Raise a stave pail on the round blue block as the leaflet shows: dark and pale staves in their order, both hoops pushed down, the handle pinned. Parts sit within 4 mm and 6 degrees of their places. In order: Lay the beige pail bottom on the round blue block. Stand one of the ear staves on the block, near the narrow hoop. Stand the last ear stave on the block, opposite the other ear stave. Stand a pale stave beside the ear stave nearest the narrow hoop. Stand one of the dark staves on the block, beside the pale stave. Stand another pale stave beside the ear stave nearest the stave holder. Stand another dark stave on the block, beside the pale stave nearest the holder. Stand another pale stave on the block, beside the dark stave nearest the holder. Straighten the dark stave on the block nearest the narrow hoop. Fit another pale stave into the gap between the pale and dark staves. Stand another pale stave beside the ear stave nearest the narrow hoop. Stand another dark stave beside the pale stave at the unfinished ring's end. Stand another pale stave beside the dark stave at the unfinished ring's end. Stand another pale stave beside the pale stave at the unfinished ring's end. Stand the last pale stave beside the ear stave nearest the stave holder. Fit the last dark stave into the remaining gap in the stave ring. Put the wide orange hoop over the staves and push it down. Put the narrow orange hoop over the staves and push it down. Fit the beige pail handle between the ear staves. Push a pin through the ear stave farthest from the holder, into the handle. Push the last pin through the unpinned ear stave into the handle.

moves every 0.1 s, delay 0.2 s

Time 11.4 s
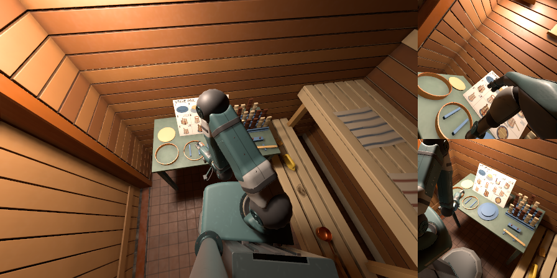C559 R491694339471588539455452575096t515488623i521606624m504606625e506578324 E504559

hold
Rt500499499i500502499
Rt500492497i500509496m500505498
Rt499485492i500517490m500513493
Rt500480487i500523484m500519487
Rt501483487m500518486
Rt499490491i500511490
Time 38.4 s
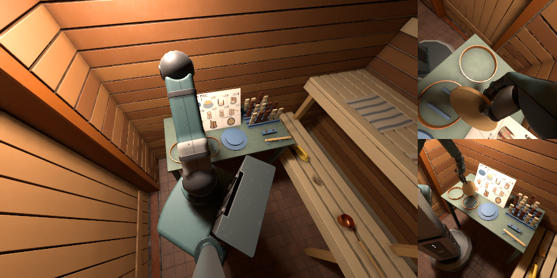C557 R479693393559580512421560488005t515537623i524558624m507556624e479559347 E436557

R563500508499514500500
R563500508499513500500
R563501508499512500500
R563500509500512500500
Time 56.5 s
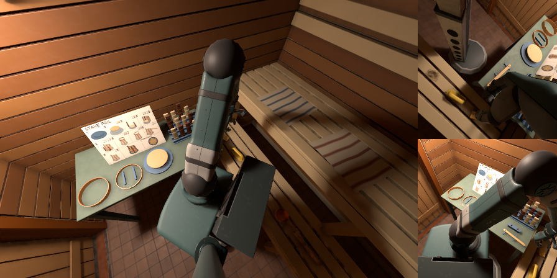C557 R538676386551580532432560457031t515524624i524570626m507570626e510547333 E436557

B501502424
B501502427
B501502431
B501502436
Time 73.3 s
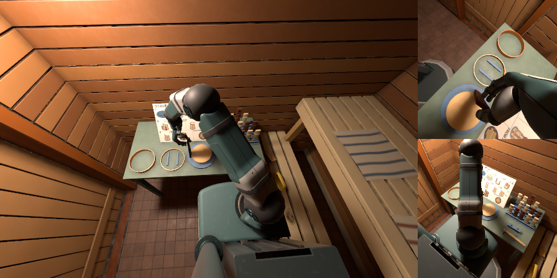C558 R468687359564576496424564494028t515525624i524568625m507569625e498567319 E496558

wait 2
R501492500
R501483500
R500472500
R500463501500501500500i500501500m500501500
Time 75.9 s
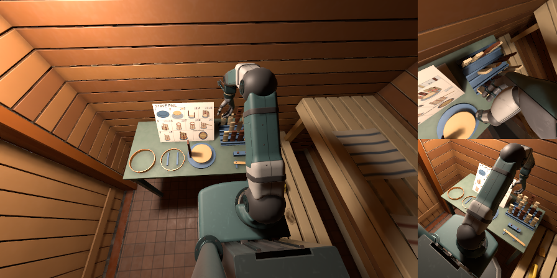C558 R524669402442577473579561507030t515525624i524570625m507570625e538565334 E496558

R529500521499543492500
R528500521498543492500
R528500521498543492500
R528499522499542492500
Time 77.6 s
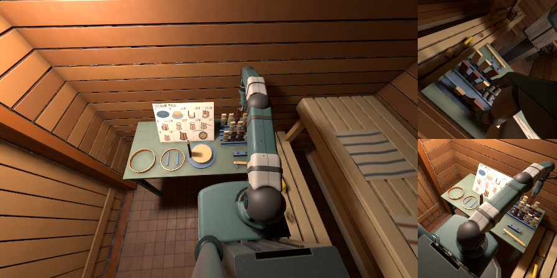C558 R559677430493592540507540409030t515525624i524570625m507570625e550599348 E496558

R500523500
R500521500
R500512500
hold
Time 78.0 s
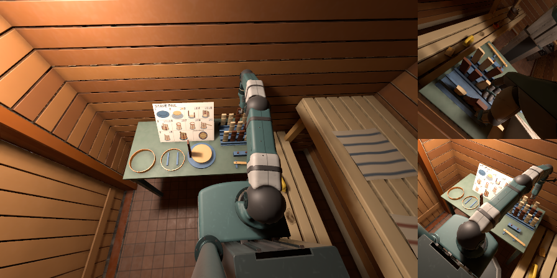C558 R559685430493592540507540409030t515525624i524570625m507570625e550604349 E496558

hold
R500500500t500505500i500495500m500495500
hold
Ri500495500
Rt500504500i500494500m500495500
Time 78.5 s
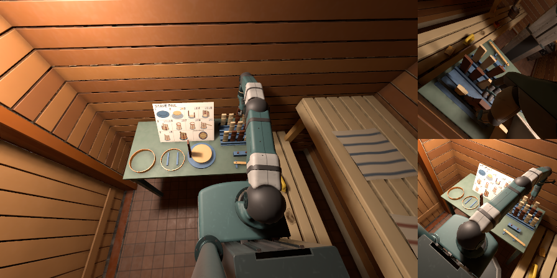C558 R559687430493592540507540409028t515525624i524569626m507569625e550605349 E496558

Rt500504500i500495500m500495500
Ri500494500
Rt500504500i500494500m500495500
Rt500504500i500494500m500495500
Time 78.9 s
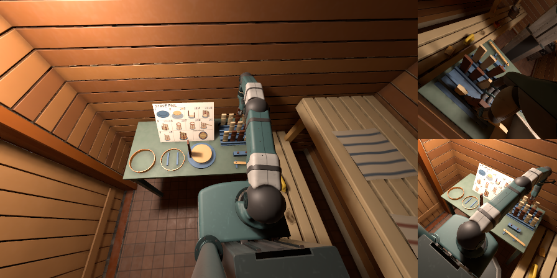C558 R559687430493592540507540409016t515531624i524562626m507562625e550605349 E496558

Rt500499500i500499499m500495500
Rt500503499i500497499m500499499
Rt501509497i499496498m499498498
Rt501514496i499494498m499497498
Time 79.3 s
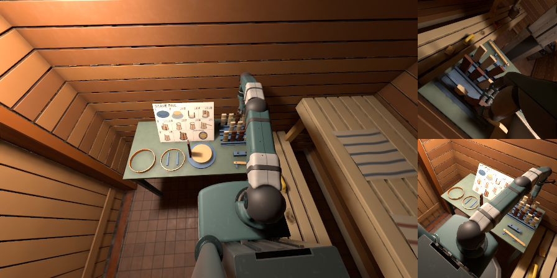C558 R559687430493592540507540409010t515532625i524557626m507558626e550605349 E496558

Rt502514496i498493498m499495498
hold
hold
hold
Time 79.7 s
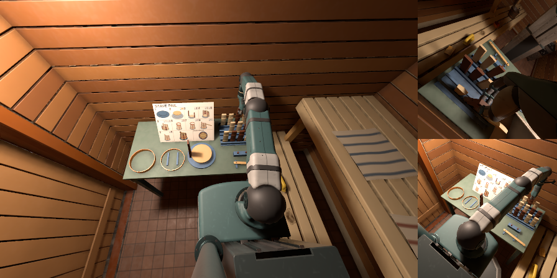C558 R559687430493592540507540409008t515534624i524557625m506558625e550605349 E496558

R500492500t501512496
R500483499
R500473495
R501466490501500500500
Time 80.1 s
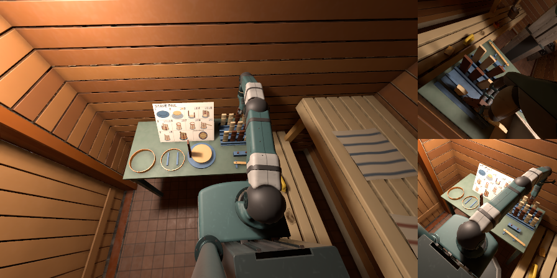C558 R558686430493592539507540409008t515534624i523557626m506557625e550604349 E496558

R501457488503500500500
R500450488506500500500
R499449488509498500500
R497452486510493500500
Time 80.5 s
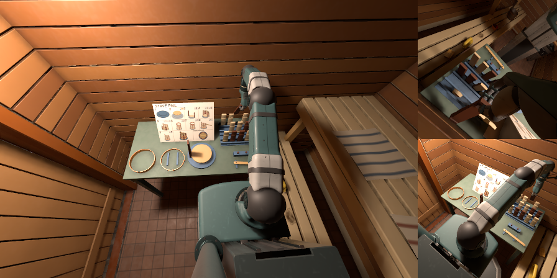C558 R559671427493591542507542410006t515536623i523556626m506557625e550587345 E496558

R493467475508484501500
R489483463504475502500
R487494456502470502500
R486498454501468502500
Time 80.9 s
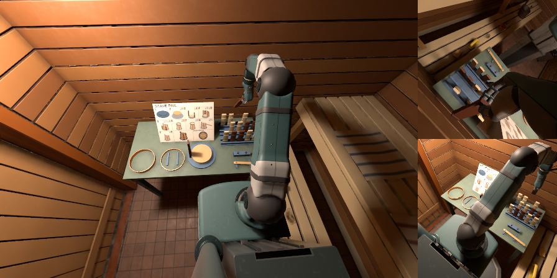C558 R557652420486584553517555418006t515536623i523556626m506557625e549561332 E496558

R485500453500467502500
R485500453500467502500
R485500454500467502500
R485500455500466501500
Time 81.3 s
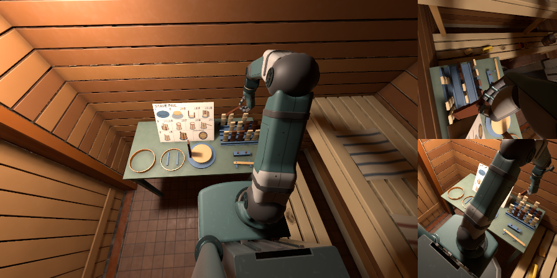C558 R550650399461582542551558436006t515536624i523556626m506557625e548546317 E496558

R485501455500466501500i499493497m500494497
R485504456500466501500
R487516460500469501500
R491531466500474501500
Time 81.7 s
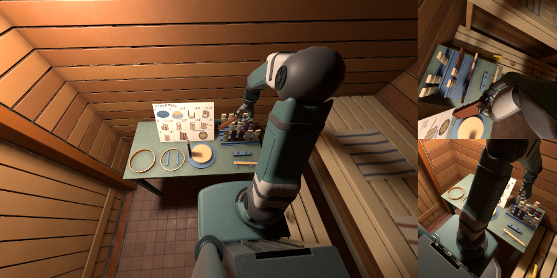C558 R543651378443580518575559470006t515536624i523556626m506557625e546538303 E496558

R497546480499484501500
R502557491499494500500
R505559497
R506553499501502500500
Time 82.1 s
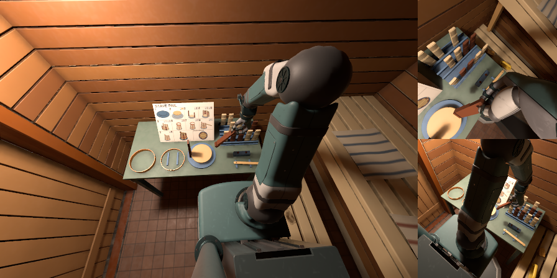C558 R539663363440580496580560500005t515536624i524556625m506557624e546538303 E496558

R504538500
R503524500
R501512500500501500500
hold
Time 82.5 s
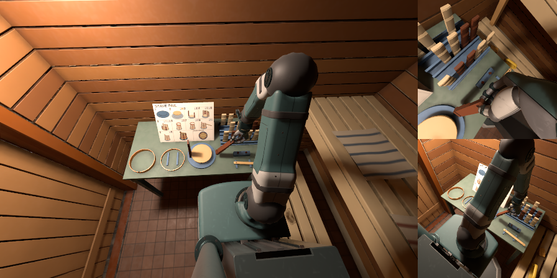C558 R540686362440580496580560500006t515536624i524555625m506557624e547548319 E496558

hold
hold
R494500502499501500500
R488501503498501500500
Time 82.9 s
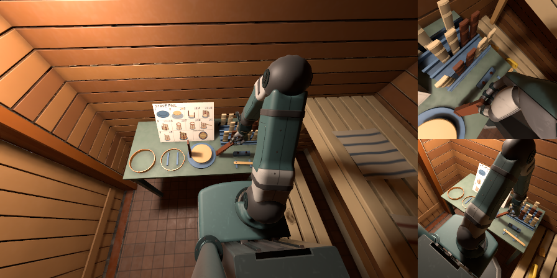C558 R541689362440580496580560499006t515536624i524555625m506557624e547550322 E496558

R487503502
R489504502499500500500
R493505502
R496506501499499500500t501508498i499495499m500496499
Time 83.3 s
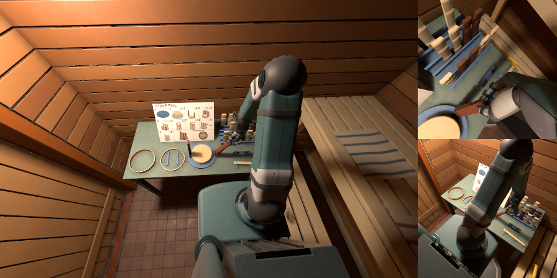C558 R537690363440580495580560498006t515536624i524555625m506557624e545551323 E496558

Rt500503499i500498499m500499499
Rt500499500i500501500m500501500
Rt500497500i500503500m500503500
Rt500497500i500504500m500504500
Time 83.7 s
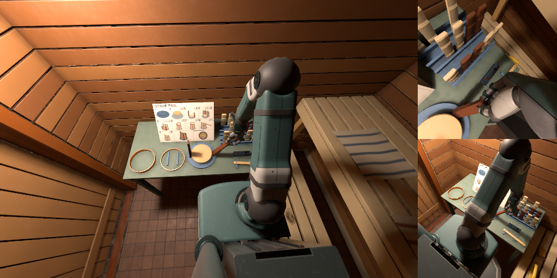C558 R534692363440580494580560497006t514535624i524556625m506557625e543553324 E496558

hold
Rt500499500i500504500
hold
hold
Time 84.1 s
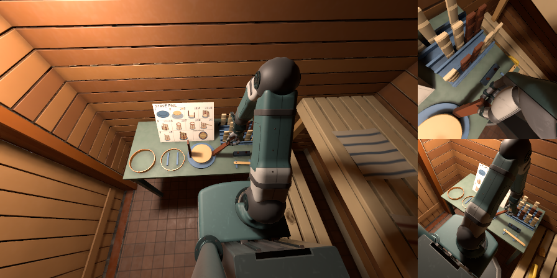C558 R534692363440580494580560497013t514532624i524559625m506561625e543553324 E496558

R496498500
R492497500
R489495499
R487494499
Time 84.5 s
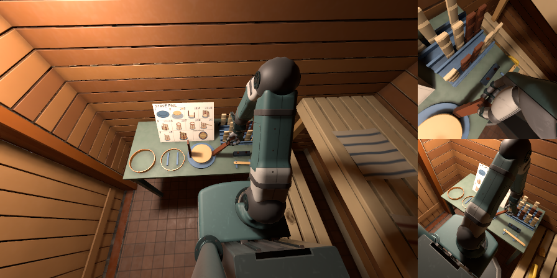C558 R534691363440580494580560497015t514532624i524562625m506562625e543553324 E496558

R485494499
R484495499500500500500
R483495499
R483495499500500500500
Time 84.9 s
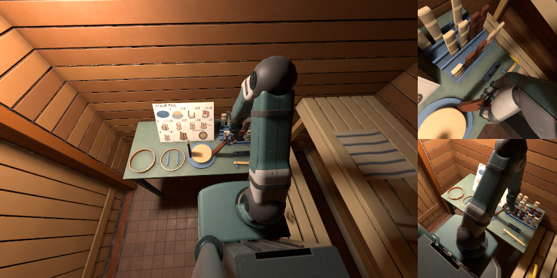C558 R528689363440580494580560498015t514532624i524562625m506562625e540551322 E496558

R483496499t501499500i500501500m500501500
R483497499
R484498499500500500500m500501501
R485498500
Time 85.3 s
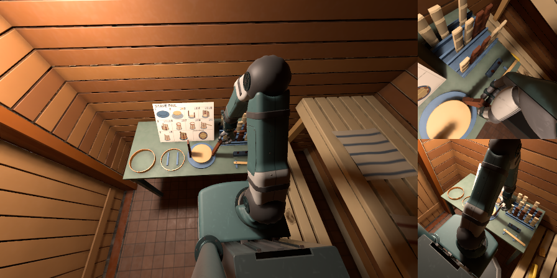C558 R520687363441580494580559498015t514532624i524562625m506562625e535550321 E496558

R486499500
R487500499500500500500
R489500499
R491500500t500494501i500506500m500506500
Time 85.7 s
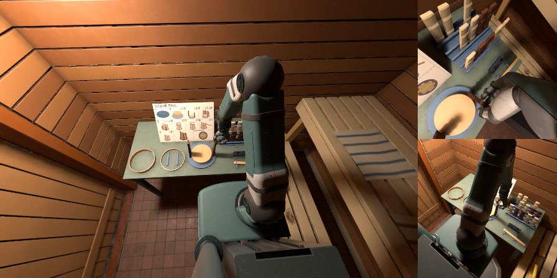C558 R513686362441581494581559498017t515531624i524563625m506563626e531550320 E496558

R495500500
hold
Rt500498500
hold
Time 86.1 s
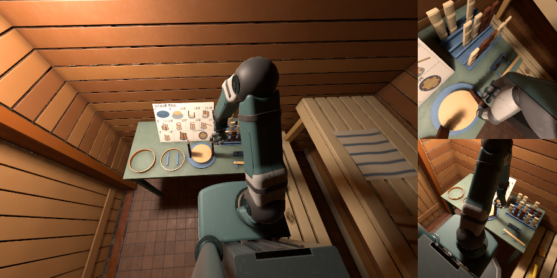C558 R509686362441581494581559498025t515527625i524567625m506567626e529550319 E496558

hold
hold
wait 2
R500493500
R500483500
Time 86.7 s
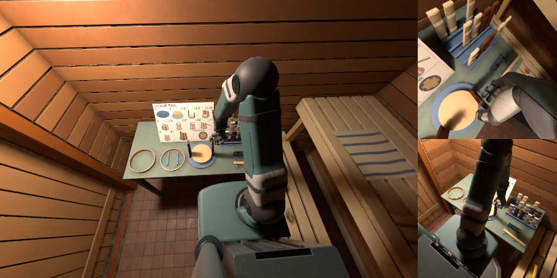C558 R509686362441581494581559498029t515525625i524569625m506569626e529550319 E496558

R500471500
R500463500500499500500t500499500
R501468501500495500500
R502478504499488501500
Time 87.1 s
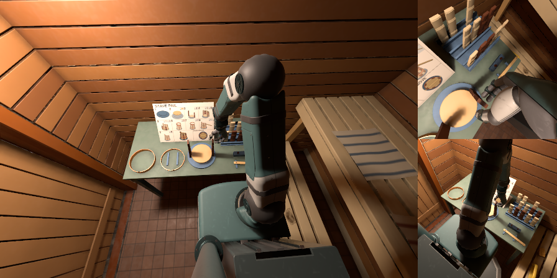C558 R509679362441581494581559498029t515525625i524569625m506569626e530546314 E496558

R504489509498476501500
R506497512497464502500
R506501514497457503500
R506501514497453504500
